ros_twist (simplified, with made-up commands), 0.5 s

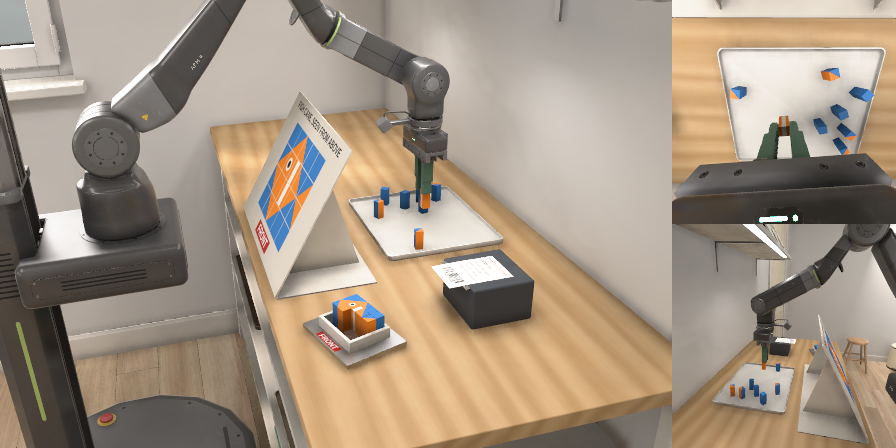R 670 -68 102, 0 1 -100, -7 100 1, 15. Base. Camera 163 -1298 650, 22 87 -43, 96 -27 -3

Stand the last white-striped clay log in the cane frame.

twist: {linear: {x: -0.108, y: -0.239, z: 0.080}, angular: {x: 0.14, y: 0.02, z: 0.16}}
gripper: {position: 0.012}
cmd_vel: {linear: {x: 0.000, y: 0.000}, angular: {z: 0.000}}
